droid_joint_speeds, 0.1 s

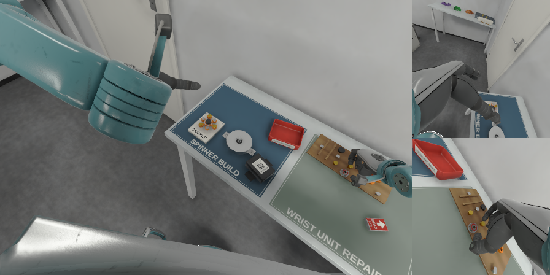R joints 5 44 -14 95 30 -50 23, 458 -395 25, 0 0 -100, 100 -7 0, 23, tips 17 21 106, 17 73 108, 6 44 75. L joints 99 34 -98 144 -132 115 24, 420 143 336, 72 -36 -59, -23 -93 29, 96, tips 15 12 123, 21 -106 124, 4 -106 125. Torso joints 383. Base. Camera 114 12 626, 54 10 -83, 18 -98 0

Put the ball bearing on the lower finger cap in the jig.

[0.07, -0.15, -0.09, -0.16, -0.13, 0.09, -0.01, 0.84, 0.000, 0.026, 0.000, 0.000, -0.026, 0.000, 0.000, 0.000, 0.000, 0.00, 0.00, 0.00, 0.00, 0.00, -0.01, 0.00, 0.00, 0.000, 0.000, 0.000, 0.000, 0.000, 0.000, 0.000, 0.000, 0.000, 0.000, 0.000, 0.000, 0.00]
